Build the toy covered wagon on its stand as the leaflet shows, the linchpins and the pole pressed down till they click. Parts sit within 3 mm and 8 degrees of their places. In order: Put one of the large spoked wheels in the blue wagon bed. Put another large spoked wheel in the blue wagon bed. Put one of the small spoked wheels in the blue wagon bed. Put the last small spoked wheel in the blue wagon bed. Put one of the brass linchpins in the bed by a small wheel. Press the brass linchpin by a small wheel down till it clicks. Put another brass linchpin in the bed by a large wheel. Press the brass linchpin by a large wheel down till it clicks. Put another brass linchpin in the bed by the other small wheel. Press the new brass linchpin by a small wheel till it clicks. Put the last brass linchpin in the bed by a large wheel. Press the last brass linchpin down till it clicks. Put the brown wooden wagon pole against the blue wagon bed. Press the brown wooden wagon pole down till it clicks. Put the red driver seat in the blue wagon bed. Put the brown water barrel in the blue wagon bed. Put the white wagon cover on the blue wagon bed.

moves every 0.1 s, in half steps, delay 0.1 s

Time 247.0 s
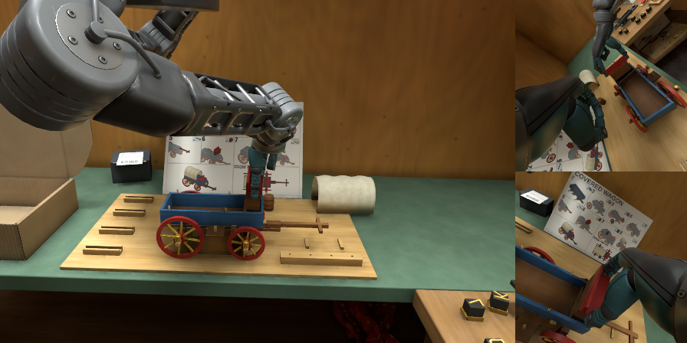C521 R504581436490599509505491600080t515500625i524597627m506595625r490543556e459512338 L450562455500598518400499502000t516460606i520449607m507456568r490459560e426518539

R502504496t499514500
R500502497497500500500
hold
R500500503494500500500
R501502504492500499500
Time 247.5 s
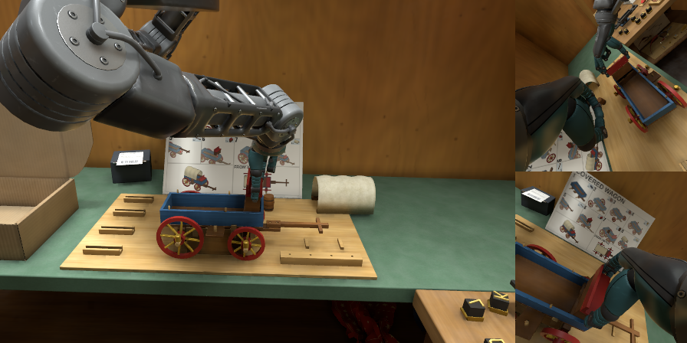C521 R504582435490599507504494600080t515501625i524597627m506595625r490543556e460512338 L450562455500598518400499502000t516460606i520449607m507456568r490459560e426518539

R502504506492500499500
R502504506493500501500
R503506503t498514501m501487500
R503506500
R500510500
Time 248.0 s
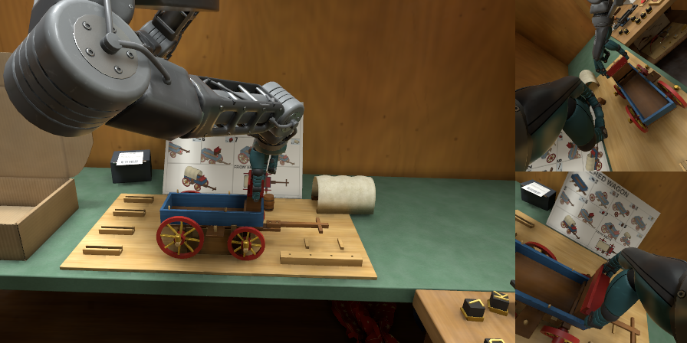C521 R504584436490599502504499600080t514501625i524597627m506595626r490543556e461514340 L450562455500598518400500502000t516460606i520449607m507456568r490459560e426518539

R500510500
R498512501
R500512500
R497514500t500515500i499497500
R497498500
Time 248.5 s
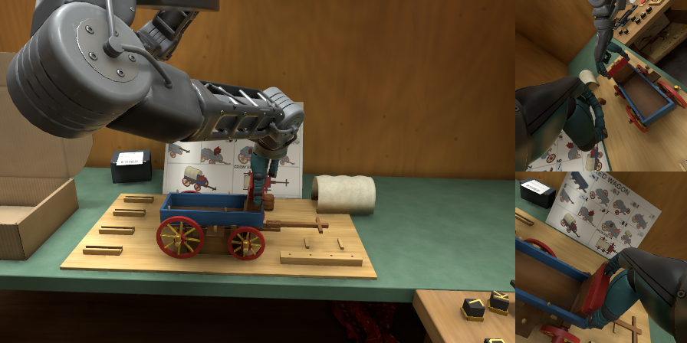C521 R505586436490600502505499600080t513500625i523596627m507595626r490543556e461515341 L451562455500598518400500502000t516460606i520449607m507456568r490459560e426518539

hold
hold
R500500500t501515501i501499501m499486499
hold
hold
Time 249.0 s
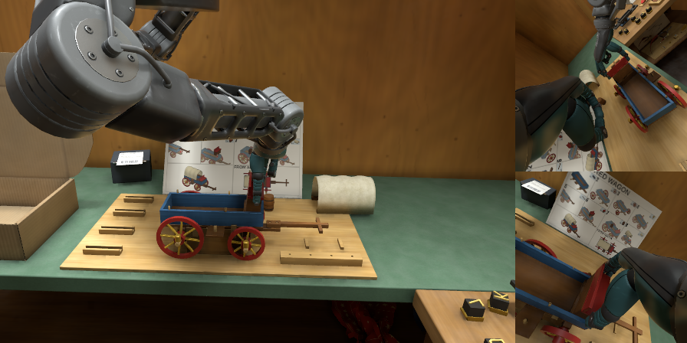C521 R504585436490599502504499600080t514500625i523597627m506594626r490543556e461515341 L450562455500598518400500502000t516460606i520449607m507456568r490459560e426518539

R497498500500500494500
R496494498501502486500
R495494497501502483500
R496500498501500489500
R500506500
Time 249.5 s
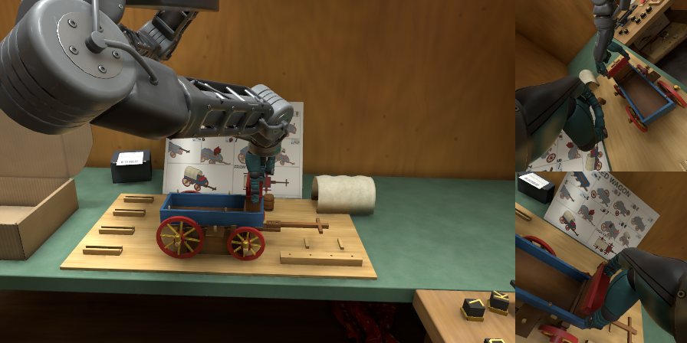C521 R503585436499600502505498600080t514500625i524597627m506594626r490543556e458513339 L450562455500598518400499502000t516460606i520449607m507456568r490459560e426518539

R500510500
R498512501
R498512501
R500512500
R499512498
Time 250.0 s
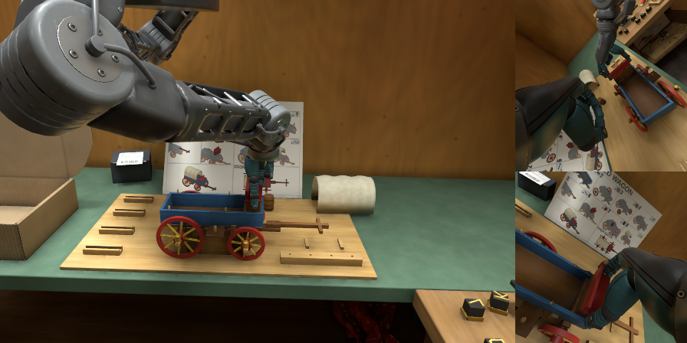C521 R504588436499600502505498600080t514500625i524597627m506594626r490543556e458514340 L450562455500598518400499502000t516460606i520449607m507456568r490459560e426518539

R497512500
R498512501
R500510500
R500508500
R500506500
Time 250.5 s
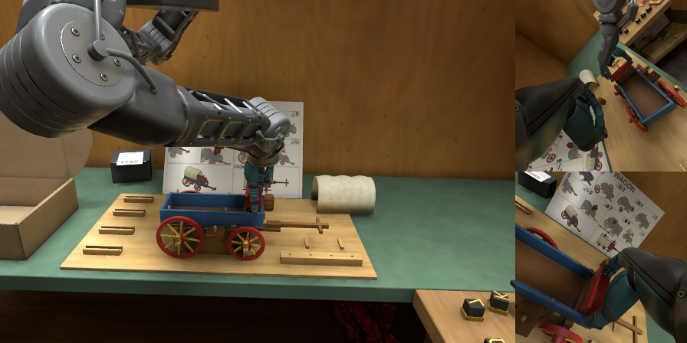C521 R503590436499600502505498600080t514500625i524597627m506594626r490543556e458515341 L450562455500598518400500502000t516460606i520449607m507456568r490459560e426518539

Rt502516500i499497500m500487499
hold
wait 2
Rt501509501i500499500m500493500
Rt500501500i500500501m500499500
Rt500498500i500502500m500502500
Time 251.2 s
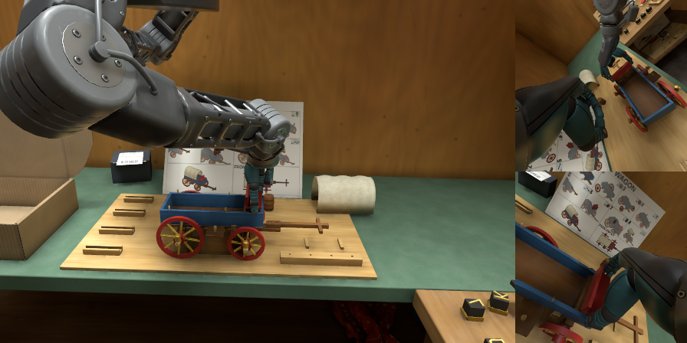C521 R504591436499600502505498600081t514500624i523596627m506595626r490543556e458515341 L450562455500598518400500502000t516460606i520449607m507456568r490459560e426518539

Rt500496500i500504499m500504500
Rt500492500i500505499m500508500r500499502
Rt501492500i501506499r500499505
Ri501505499r500499505
Rt501499500i501503499r500499505
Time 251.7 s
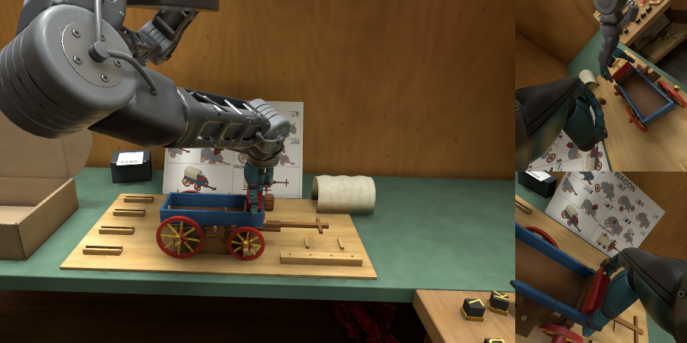C521 R503591436499600502505498600096t515490624i523603625m506603626r490542560e458515341 L450562455500598518400499502000t516460606i520449607m507456568r490459560e426518539

R500492500r500499505
R500474500i499500500r500499505
R501456504t500510501i500488501m500490500
R505448514503502500500t500513501i500487501m500489500
R509458537504504505500t500512500i500488500m500489500
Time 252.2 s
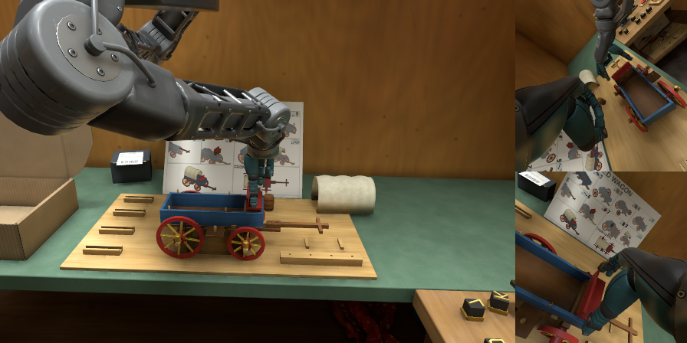C521 R503583437499600503505497600082t515498625i524594626m506596626r490541566e458514339 L450562455500598518400499502000t516460606i520449607m507456568r490459560e426518539

R518478569507508508500t500509499i500491499m500488499
R522492595509508511500t500510500i500490500m500488500
R524498604511510512500t500503500i500499500m500498500
R523506602511510509500t500509500i500497500m500498500r500500499
R521522596509510508500t500503500i500496500m500497500r500499500
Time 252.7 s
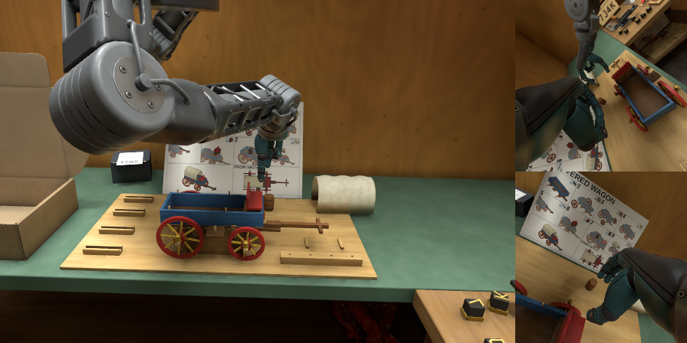C521 R509581460491599511513490599061t515510625i524586626m506585625r490541566e466525355 L450562455500598518400500502000t516460606i520449607m507456568r490459560e426518539

R518544588509508508500t500503500i500496500
R516564573508506506500t500501500i500499500m500499500r500500501
R513578560507506505500t500509499i500497499m500496499r500501499
R509584553507506505500t500502500i500498500m500498500r500501500
R506576540t500499500i500499500m500499500
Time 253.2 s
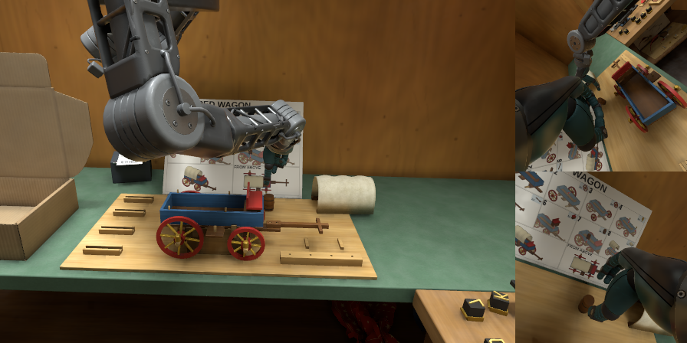C521 R512597479485597518520485597047t515518624i524580625m506579625r490541565e470534373 L450562455500598518400500502000t516460606i520449607m507456568r490459560e426518539

R504562520
R501542504r500499500
hold
R500504500500500500500
hold
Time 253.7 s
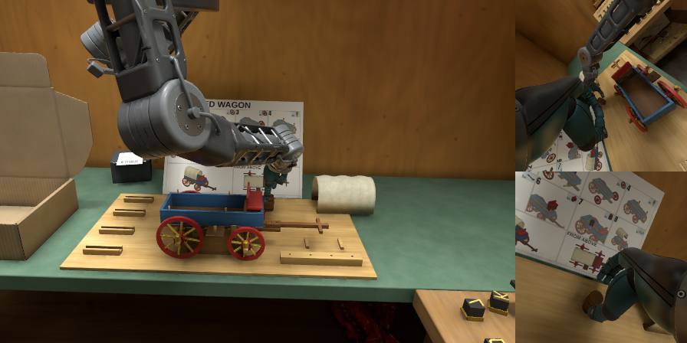C521 R513606482485597519521484596051t515514624i524580625m506580625r490540566e471535378 L450562455500598518400499502000t516460606i520449607m507456568r490459560e426518539

hold
R503516500
R503534500
R501540502
R500534500
R499520498500502500500
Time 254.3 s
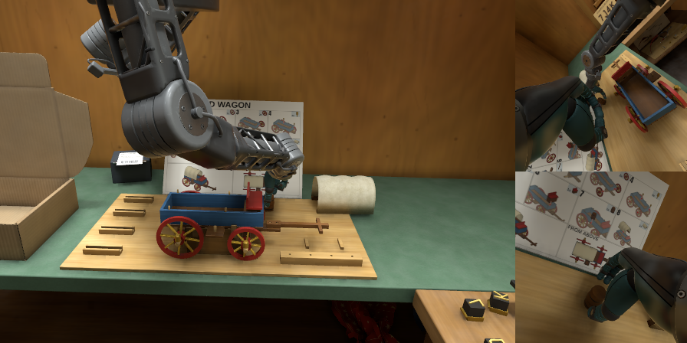C521 R513613482485597519521484596052t515514624i524580625m506580625r490540566e472535382 L450562455500598518400500502000t516460606i520449607m507456568r490459560e426518539

hold
hold
Rt500505500i500495500m500495500
hold
Rt500505500i500495500m500495500
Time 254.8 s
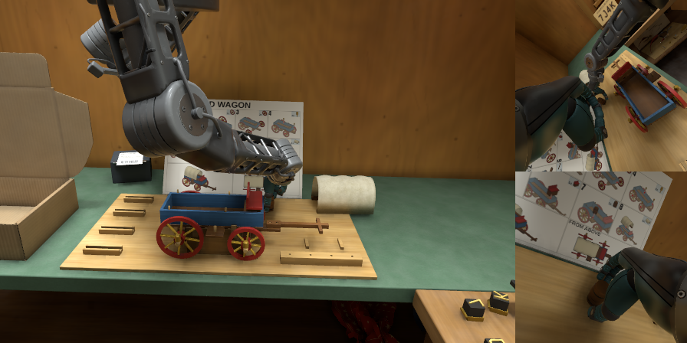C521 R513614482485597519522484596048t515515625i524578625m506578625r490540566e471536382 L450562455500598518400499502000t516460606i520449607m507456568r490459560e426518539

Rt500504500i500495500m500495500
Rt500504500i500495500m500495500 Li500502499
Rt500504500i500495500m500495500
Rt500504500i500495500m500495500
Rt500504500i500495500m500495500
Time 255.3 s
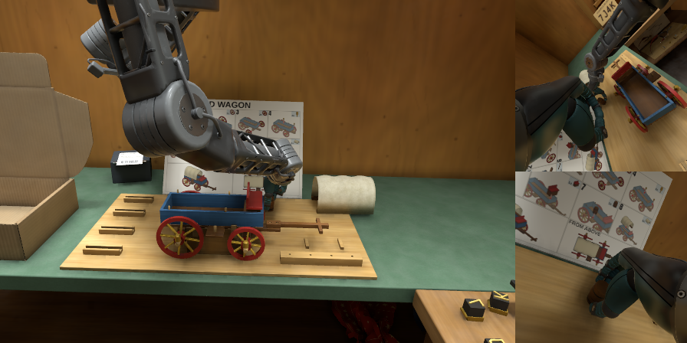C521 R513614482485597519522484596034t515522625i524570625m506570625r490540566e471536382 L450562455500598518400499502000t516460606i520449607m507456568r490459560e426518539

Rt500505500i500495500m500495500
Rt500505500i500495500m500495500
Rt500503500i500499500m500499500
Rt500508498i499497499m500497499r500501499
R500502500t501514496i499494498m500495497r500500497
Rt501515496i499493498m500494497
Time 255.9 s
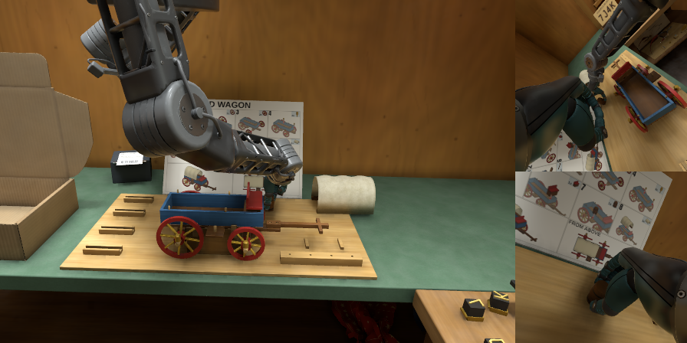C521 R513614482485597519522484596027t515525625i524567626m506566626r490540565e471536382 L450562455500598518400499502000t516460606i520449607m507456568r490459560e426518539

Rt501515496i499491498m500492497r500500497
Rr500500497
hold
Ri499492498r500500497
hold
R500496500r500501497
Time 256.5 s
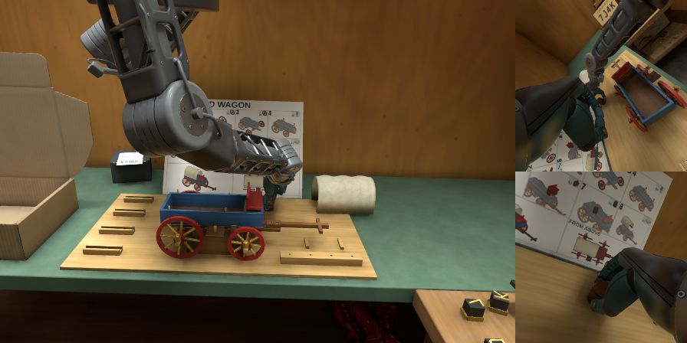C521 R513615482485597519522484596025t515526624i524566626m506566625r490540560e471536382 L450562455500598518400499502000t516460606i520449607m507456568r490459560e426518539

R500482500
R502462499
R501440489500508500500r500501498 Li500501499
R497424476501516502500
R492410464501522502500
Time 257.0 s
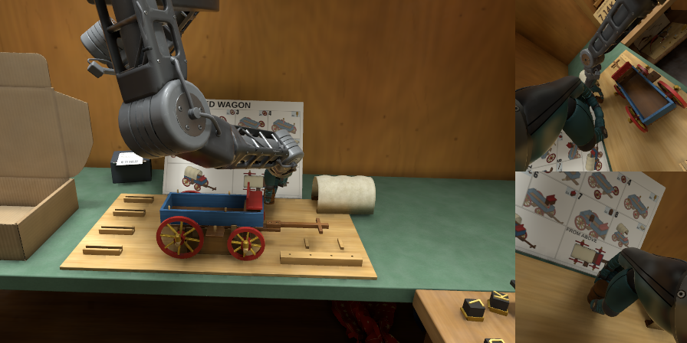C521 R514605480486597520526484595025t515526624i524566626m506566625r490542557e468535375 L451562455500598518400500502000t516460606i520449607m507456568r490459560e426518539

R494402457500526500500 Li500501500
R494398454500530500500
R493400453500530500500
R488412447500532500500
R485428441500536500500
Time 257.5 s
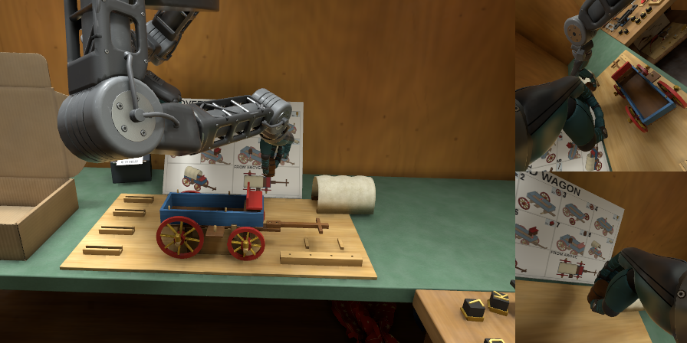C521 R512580469491597523548484586025t515526624i524566626m506566625r490542556e452531362 L450562455500598517400499502000t516460606i519449607m507456568r490459560e426518539

R480452435500538500500
R476470433500538500500
R473488433498538501500
R472496434498538501500
R472500434499538498500
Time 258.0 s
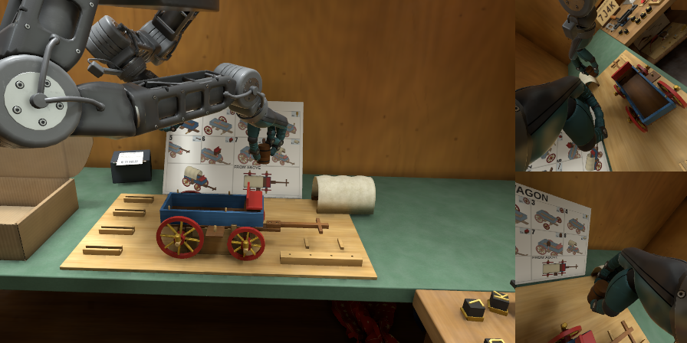C521 R506571451498597524574485565025t515526624i524566626m506566625r490542556e429523354 L450562455500598517400499502000t516460606i519449607m507456568r490459560e426518539

R472502432499538498500
R472502432499538498500
R472502434499538498500
R471504437498540501500
R470510441498540501500
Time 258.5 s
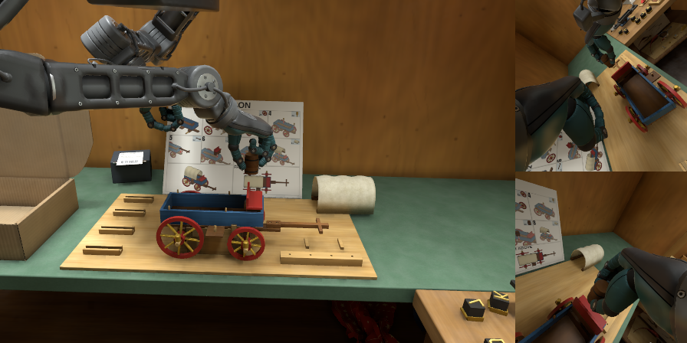C521 R499571434507597522592485536025t515526624i524566626m506566625r490542556e406509354 L450562455500598518400499502000t516460606i519449607m507456568r490459560e426518539

R465516448499538498500
R458524455499538498500 Li500502499
R451536466497540500500
R448544477498538501500e418454631
R450556485498532501500t502515497r500501500e450470600 Li501502499
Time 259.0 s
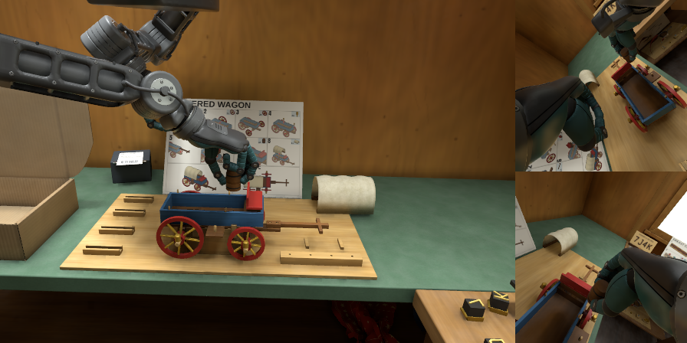C521 R490576421515597518599485502025t515526624i524566626m506566625r490542556e383496377 L450562455500598518400499502000t516460606i519449607m507456568r490459560e426518539

R461562489498524501500e479490558
R479558494e498510534
R494546500e505518524
R500526500e506514513
Re504506505
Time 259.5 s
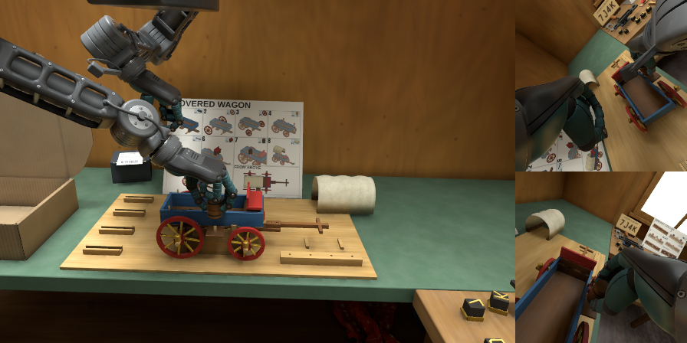C521 R483590419516598515598485488025t516525625i524566626m506566625r490543556e381497386 L450562455500598518400499502000t516460606i520449607m507456568r490459560e426518539

R500500500e502502499
Re500500500
Re500500500
Re500500500
hold
R500504497500502497500 Li500501499
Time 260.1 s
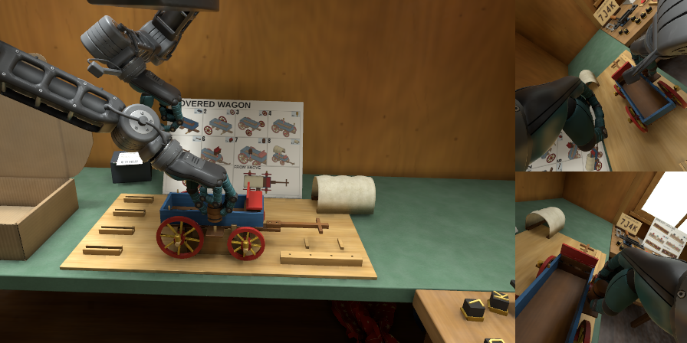C521 R483590419516598515598485488025t516525625i524566626m506566625r490543556e381497386 L450562455500598518400500502000t516460606i520449607m507456568r490459560e426518539

R500510494502502496500
R498512494502504496500
R499512493502502496500
hold
hold
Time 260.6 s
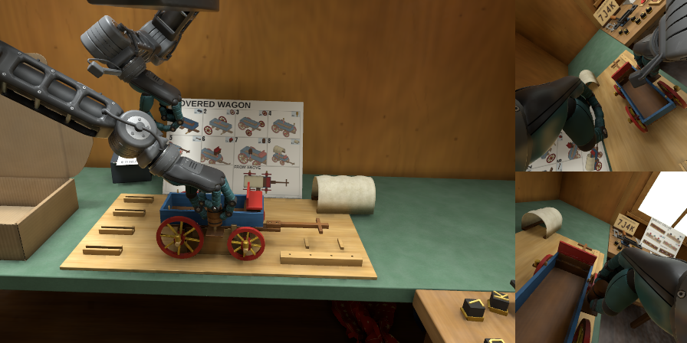C521 R483593418520597516597482486025t516525625i524566626m506566625r490543556e380497392 L450562455500598518400499502000t516460606i520449607m507456568r490459560e426518539

hold
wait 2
R500502500
hold
R500504500
hold
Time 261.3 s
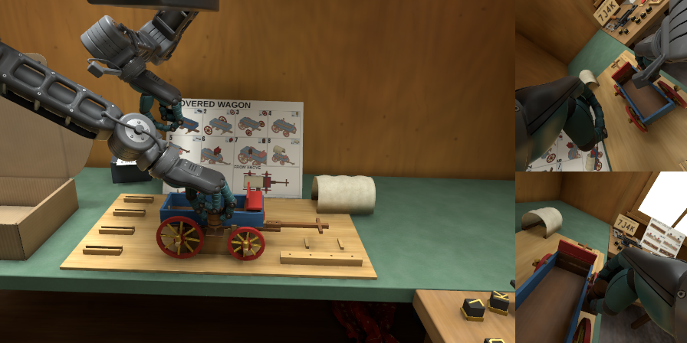C521 R483593418520597516597482486025t516525625i524566626m506566625r490543556e380497392 L450562455500598518400499502000t516460606i520449607m507456568r490459560e426518539

R502504499
hold
R499502498
R497502500
R498502501
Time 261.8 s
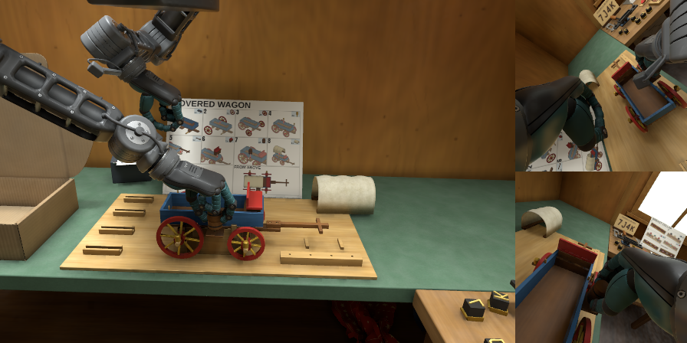C521 R483594417520597516597482486025t516525625i524566626m506566625r490543556e380497393 L450562455500598518400500502000t516460606i520449607m507456568r490459560e426518539

R501502502
R501502502
R500504500
R500506500
R500508500
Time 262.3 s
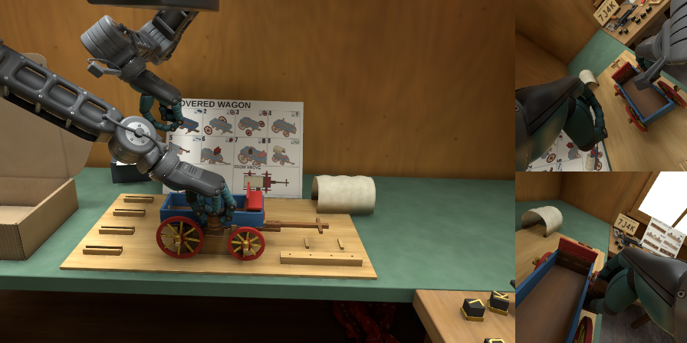C521 R483595418520597516597482486025t516526625i524566626m506566625r490543556e381498393 L450562455500598518400500502000t516460606i520449607m507456568r490459560e426518539

R500510500
R500510500
R500508500
hold
hold
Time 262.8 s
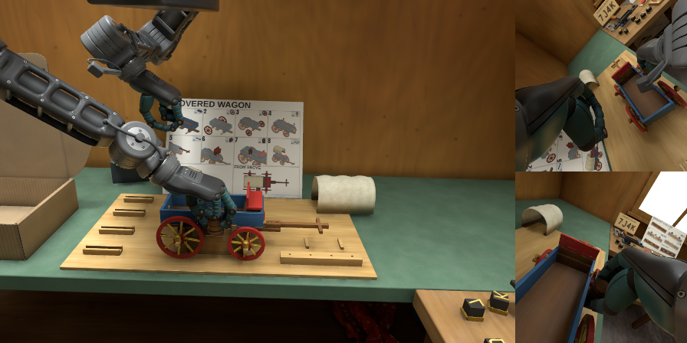C521 R483597418520597516597482486025t516526625i524566626m506566625r490543556e381499394 L450562455500598518400499502000t516460606i520449607m507456568r490459560e426518539

hold
Rt501508498i499496499m500497499
Rt500499500i500499500m500499500
Rt500498500i500502500m500502500
Rt500496500i500504500m500504500
Rt500492500i500510500m500509500r500499502
Rt500494500m500509500r500499505
Rt500497500i500505500m500505500r500499506
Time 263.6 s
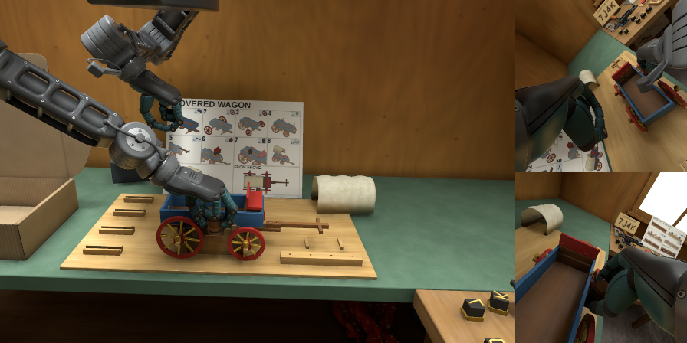C521 R483597418520597516597482486038t515519625i524573626m506572625r490542557e381499394 L450562455500598518400499502000t516460606i520449607m507456568r490459560e426518539

Rr500499505
Rr500499505
Rr500499504
R500490500
R497474497
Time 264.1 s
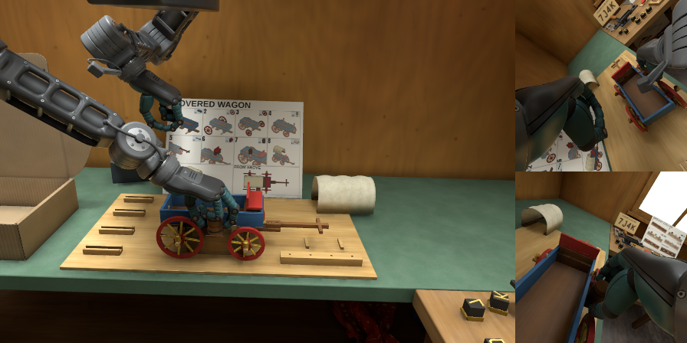C521 R483597418520597515597482486043t515518625i524576626m506575625r490541565e381499394 L450562455500598518400499502000t516460606i520449607m507456568r490459560e426518539

R496458495r500500501e491476457
R496446495e500476412
R497444497e511478394
R497452497e517482410
R500468500e512488444
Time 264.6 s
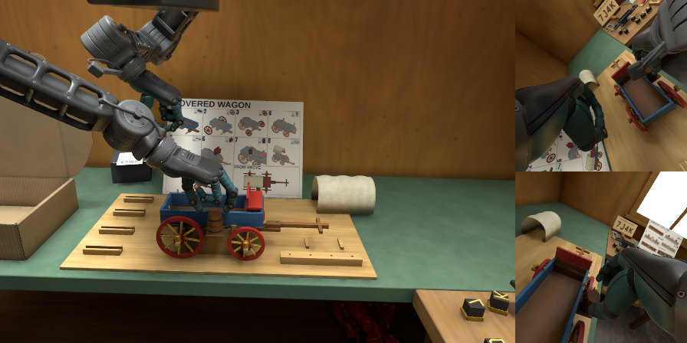C521 R482585417520597515597482486043t515518625i524576626m506575625r490541566e382493375 L450562455500598517400499502000t516460606i520449607m507456568r490459560e426517539

R501486502e506496476
Re502500493
hold
hold
Rt500499500i500503500m500501500
